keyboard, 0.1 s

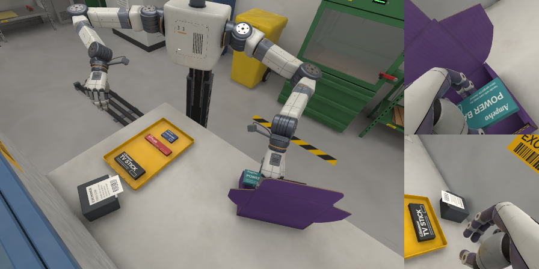R -364 578 649, 3 94 -34, 7 -34 -94, 19, tips 15 30 124, 23 63 126, 6 63 125, -10 40 66, -22 39 60. L 270 660 377, 0 100 0, 25 0 97, 53, tips 15 -11 124, 24 -79 125, 6 -79 125, -10 -42 56, -22 -41 51. Base. Camera 1663, 6 74 67, 100 -8 0

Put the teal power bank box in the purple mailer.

R> x1 L> d17 s6 q1 x15
